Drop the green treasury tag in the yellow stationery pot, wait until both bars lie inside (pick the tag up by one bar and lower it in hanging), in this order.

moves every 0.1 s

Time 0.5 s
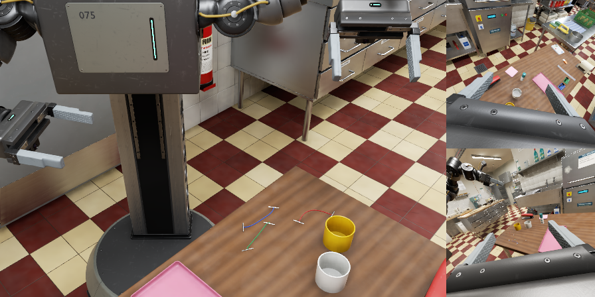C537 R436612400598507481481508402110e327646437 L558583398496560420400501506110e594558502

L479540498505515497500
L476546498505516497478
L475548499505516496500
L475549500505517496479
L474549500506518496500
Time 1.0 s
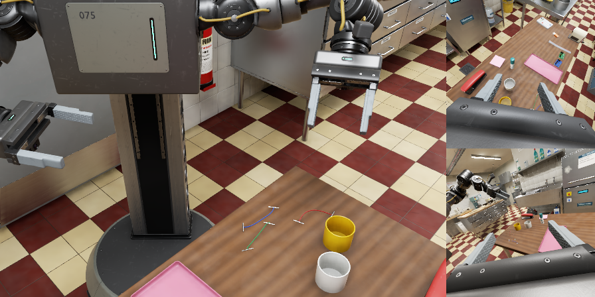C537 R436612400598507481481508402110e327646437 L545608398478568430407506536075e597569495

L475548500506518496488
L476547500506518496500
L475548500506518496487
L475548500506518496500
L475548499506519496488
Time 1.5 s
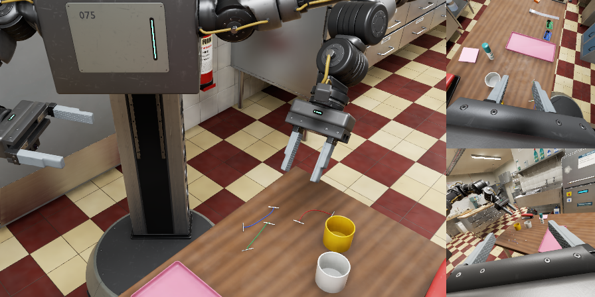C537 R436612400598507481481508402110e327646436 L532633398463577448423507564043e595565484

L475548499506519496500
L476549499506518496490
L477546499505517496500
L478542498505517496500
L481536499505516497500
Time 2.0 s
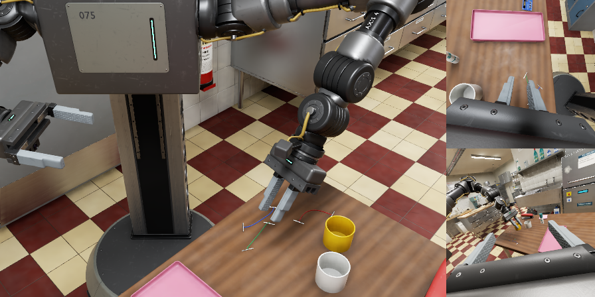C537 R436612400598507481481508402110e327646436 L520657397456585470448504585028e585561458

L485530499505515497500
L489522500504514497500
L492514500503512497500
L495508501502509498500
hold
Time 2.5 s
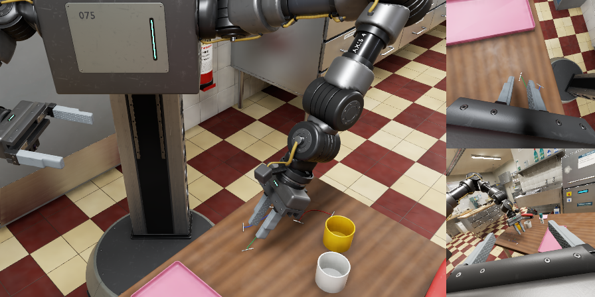C537 R436612400598507481481508402110e327646437 L515667397455588484467500595028e577562444

L500500500501501500500
hold
hold
L497503499
L494508498
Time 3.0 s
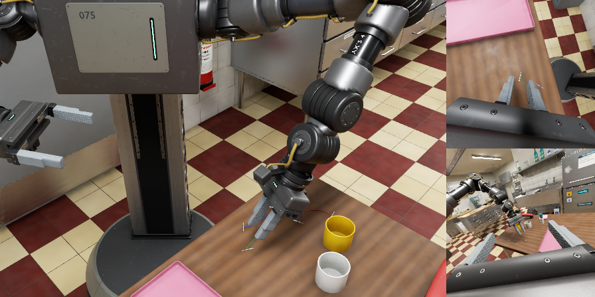C537 R436612400598507481481508402110e327646437 L515667397455588485467500595028e576562443

L490513497
L487516496500501500500
L487518496
L490517497
L494515498
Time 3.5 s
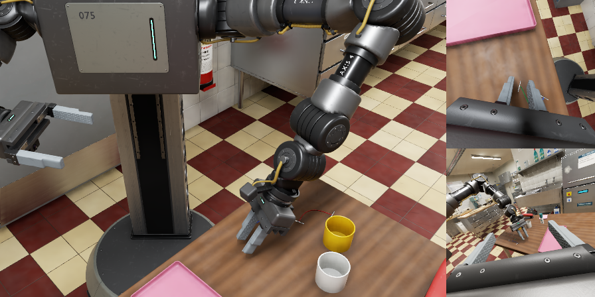C537 R436612400598507481481508402110e327646437 L509676395455588485468500595028e571567435

L497512499499501500500
L499508500
L500505500
L500502500
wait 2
L500502500
L499503500
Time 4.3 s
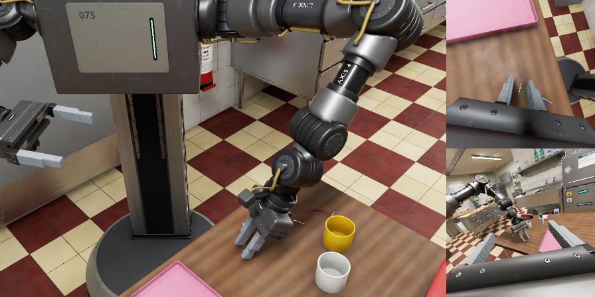C537 R436612400598507481481508402110e327646437 L509679395455588485469500595028e570570433

hold
hold
hold
L499503500500500500472
hold
hold
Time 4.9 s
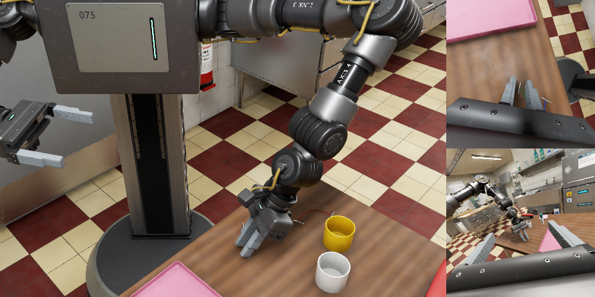C537 R436612400598507481481508402110e327646437 L508679395455588485469500595013e570570433

L500503499
hold
hold
L501501500
L502497502
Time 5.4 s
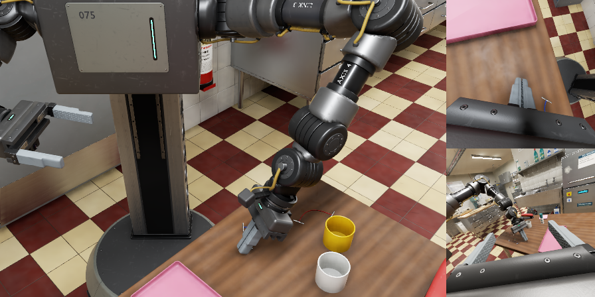C537 R436612400598507481481508402110e326646437 L509679395455588485469500595001e571570433

L504489506
L507479511
L512474518500499500500
L517472525500498500500
L521471527501497500500e526487543
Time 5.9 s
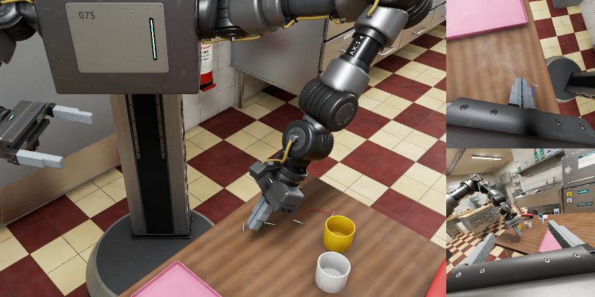C537 R436612400598507482481508402110e327646437 L515667404455588484467501594001e577563444

L521468526501496500500
L519465520501494500500
L516459512500493499500
L514457504500493499500
L515456497501493499500
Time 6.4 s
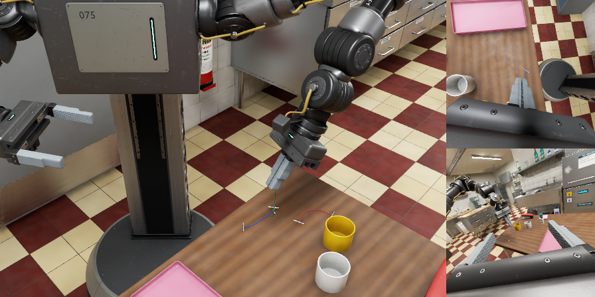C537 R436612400598507481481508402110e327646437 L524647411458588479457501590001e587556467

L520462493501493500500
L529468488501493500500
L536478486500492500500
L538487485500492499500
L536495485501492499500
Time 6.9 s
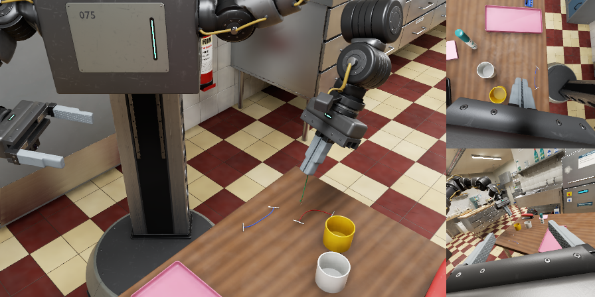C537 R436612400598507481481508402110e327646437 L540635404461588474445500583001e589553479

L533499486501492499500
L529501488500493500500
L525500490500493500500
L521501492500493499500
L517500493500494499500
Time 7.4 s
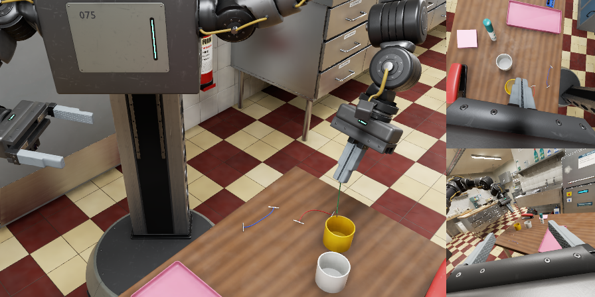C537 R436612400598507481481508402110e327646437 L554635399465589470435500576001e590555480

L512500495500495500500
L508500496500497500500
L505501498500498499500
hold
hold
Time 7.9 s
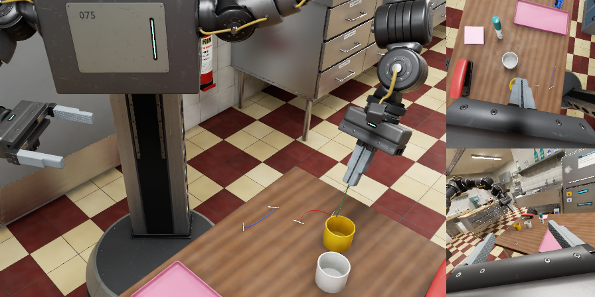C537 R436612400598507481481508402110e327646437 L557635397467589469431500573001e590555480

hold
hold
hold
hold
hold
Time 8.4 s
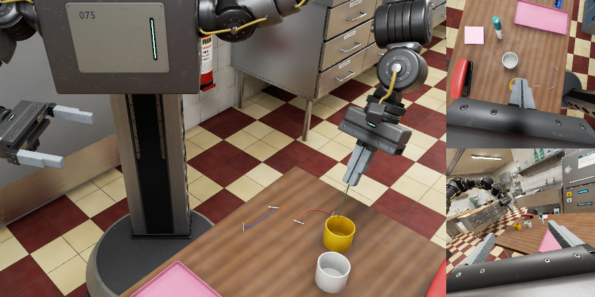C537 R436612400598507481481508402110e327646437 L557635397467589469431500573001e590555480

hold
hold
hold
hold
hold
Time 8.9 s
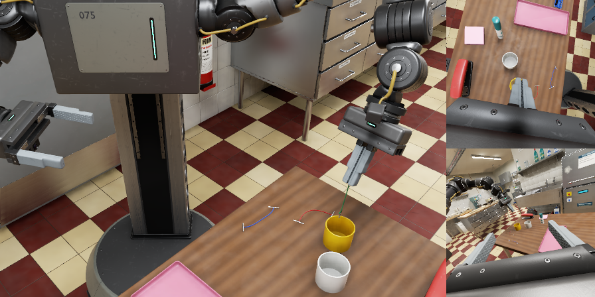C537 R436612400598507481481508402110e327646437 L557635397467589469431500573001e590555480

hold
hold
hold
hold
hold
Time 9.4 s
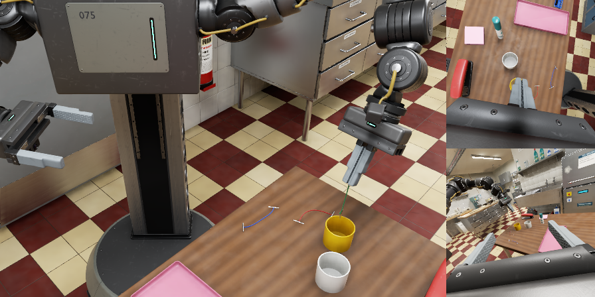C537 R436612400598507481481508402110e327646437 L557635397467589469431500573001e590555480

hold
hold
hold
L500504501
L501509501
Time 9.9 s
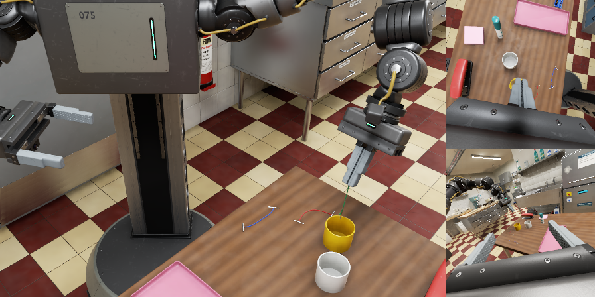C537 R436612400598507481481508402110e327646437 L557636398467589468431500573001e591555480

L501517502
L501524502
L501531503
L501534503
L501535504
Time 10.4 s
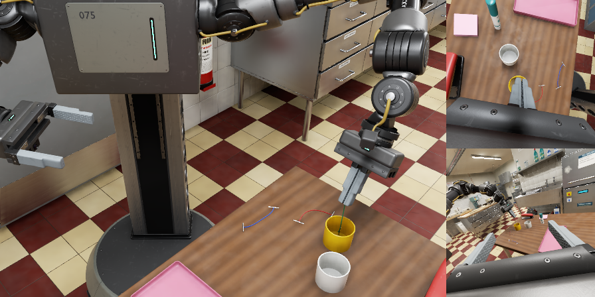C537 R436612400598507481481508402110e327646437 L558651399467589469432500573001e593562478

L501535504
L501534503
L501533501
L500529500
L500524500
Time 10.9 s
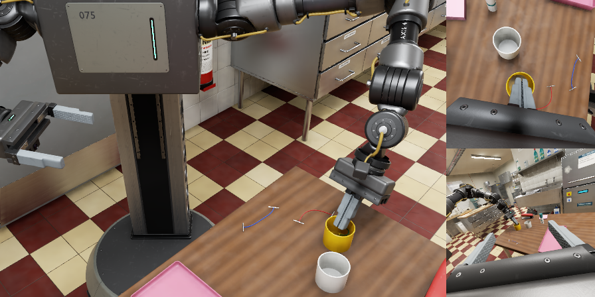C537 R436612400598507481481508402110e327646437 L558668400467589469432500573001e594569473

L500516500
L500509501
L500504501
hold
hold
hold
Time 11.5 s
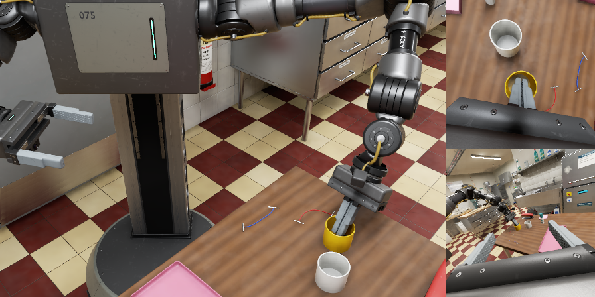C537 R436612400598507481481508402110e327646437 L558671400467589468431500573001e594572471

L500500500500500501515
L500500500500500501512
hold
hold
hold
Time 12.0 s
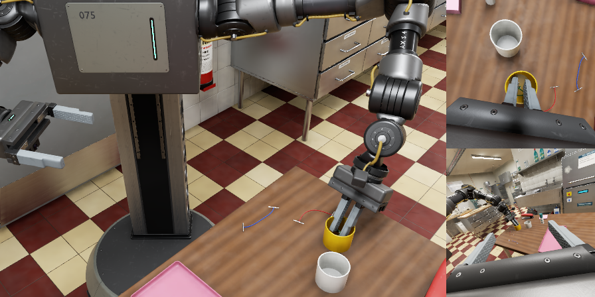C537 R436612400598507481481508402110e327646437 L558671400466589468431500573013e594572471

hold
L500496500
L501488501
L503476503
L505462506
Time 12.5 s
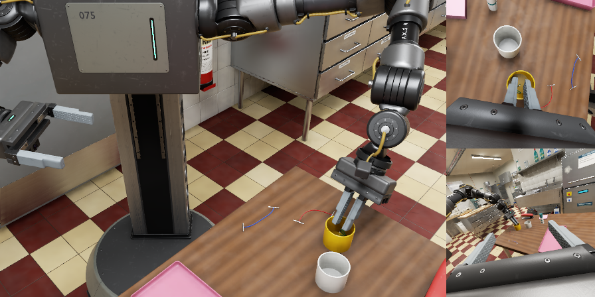C537 R436612400598507481481508402110e327646437 L559665400466589468431500573013e594570474

L510455511
L516455516e505495535
L519460518500500500540e503494533
L518466517500500500540e500490527
L514474514501501499540e498488518
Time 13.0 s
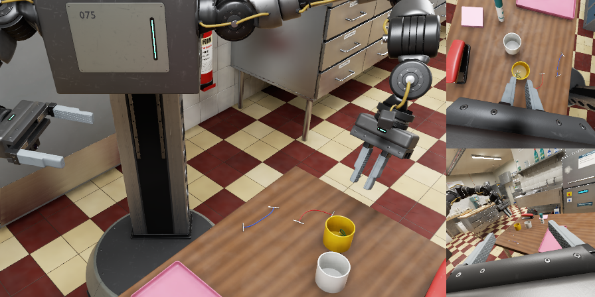C537 R436612400598507481481508402110e327646437 L567644408466588467431500573027e596566491

L509483510501500499540e498491512
L506490506501500500540
L503496503500500500540
L501499501500500500540
L500500500500500500539
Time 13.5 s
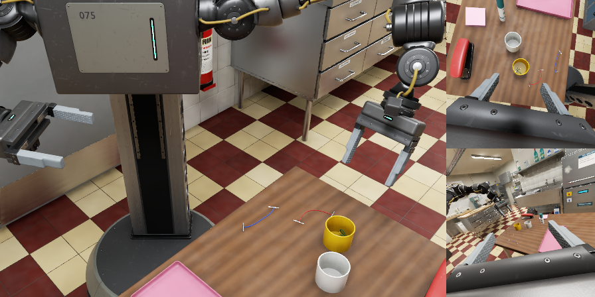C537 R436612400598507481481508402110e327646436 L569640410466589468431500573093e595563495

hold
hold
hold
hold
hold
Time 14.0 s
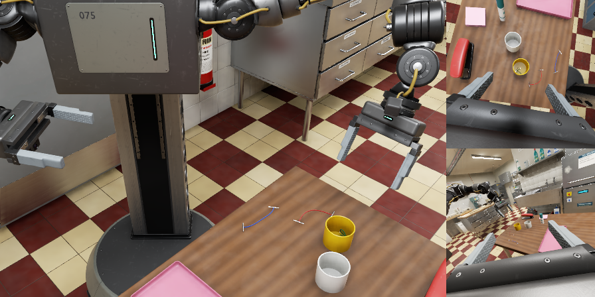C537 R436612400598507481481508402110e327646436 L569640410466589468431500573110e595563494

hold
hold
hold
hold
hold
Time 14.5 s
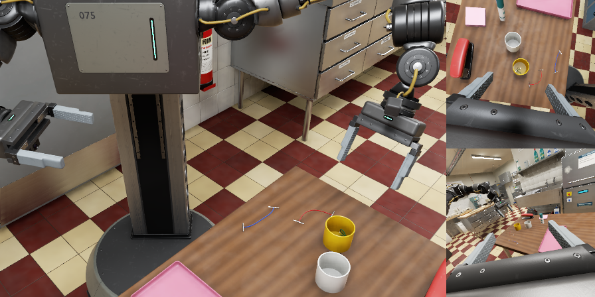C537 R436612400598507481481508402110e327646436 L569640410466589468431500573110e595563494

hold
hold
hold
hold
hold
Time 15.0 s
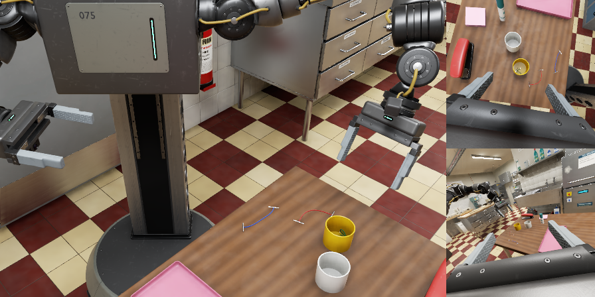C537 R436612400598507481481508402110e327646436 L569640410466589468431500573110e595563494

done
